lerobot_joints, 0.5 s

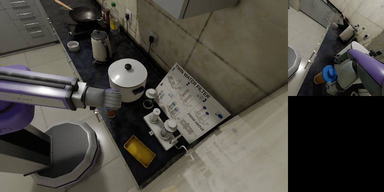R joints 23 86 15 35 -98 -109, 495 -82 156, 0 0 -100, 5 100 0, 67, tips 15 6 122, 24 88 123, 7 89 123, -8 31 78, -18 32 71. Torso joints 695. Base. Camera 474 -479 812, 28 49 -83, 93 -35 12
{"j1.pos": 23.1, "j2.pos": 85.5, "j3.pos": 15.4, "j4.pos": 34.9, "j5.pos": -98.3, "j6.pos": -108.8, "grip.pos": 72, "thumb_x.pos": 14.8, "thumb_y.pos": 6.3, "thumb_z.pos": 122.0, "index_x.pos": 24.1, "index_y.pos": 88.2, "index_z.pos": 123.0, "middle_x.pos": 6.7, "middle_y.pos": 88.9, "middle_z.pos": 123.2, "ring_x.pos": -8.3, "ring_y.pos": 31.4, "ring_z.pos": 78.3, "little_x.pos": -18.4, "little_y.pos": 32.4, "little_z.pos": 70.7, "t1.pos": 695.2, "forward.pos": 0.0, "left.pos": 0.0, "turn_left.pos": 0.0}

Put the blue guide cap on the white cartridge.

{"j1.pos": 23.1, "j2.pos": 82.4, "j3.pos": 17.2, "j4.pos": 34.7, "j5.pos": -95.7, "j6.pos": -110.6, "grip.pos": 72, "thumb_x.pos": 14.9, "thumb_y.pos": 6.2, "thumb_z.pos": 122.0, "index_x.pos": 24.1, "index_y.pos": 88.2, "index_z.pos": 123.3, "middle_x.pos": 6.7, "middle_y.pos": 89.1, "middle_z.pos": 123.2, "ring_x.pos": -8.3, "ring_y.pos": 31.3, "ring_z.pos": 78.0, "little_x.pos": -17.9, "little_y.pos": 31.9, "little_z.pos": 70.4, "t1.pos": 695.2, "forward.pos": 0.1, "left.pos": 0.0, "turn_left.pos": 0.0}
